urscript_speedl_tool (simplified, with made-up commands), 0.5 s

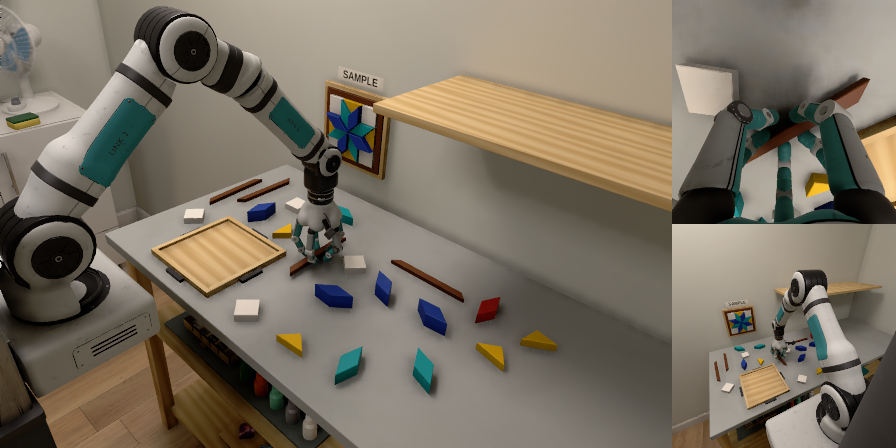R -13 701 1001, 0 100 0, -77 0 64, 34, tips 0 -23 145, 24 -9 145, 15 21 145, -15 21 145, -24 -9 145. Base. Camera 722, 2 52 85, 100 -4 0

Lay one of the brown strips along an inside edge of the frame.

speedl(in_tool([0.144, 0.080, -0.041, 0.00, 0.00, 0.05]), a=5)
rq_move(225)
set_thumb([0.000, 0.000, 0.000])
set_index([0.000, 0.000, 0.000])
set_middle([0.000, 0.000, 0.000])
set_ring([0.000, 0.000, 0.000])
set_little([0.000, 0.000, 0.000])
set_base([0.000, 0.000, 0.000])
